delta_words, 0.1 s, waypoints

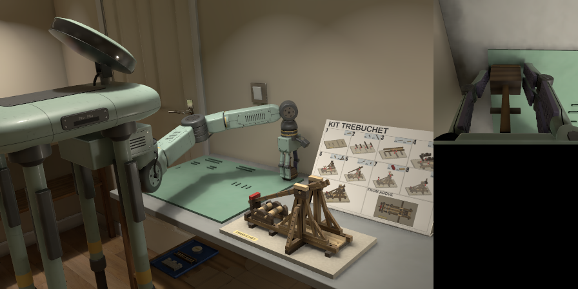R 243 592 1588, 0 100 1, -71 0 -70, 58. Base. Camera 1454, -2 28 96, 100 8 0

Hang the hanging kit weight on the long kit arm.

R right 0 tipaway 0 close 26
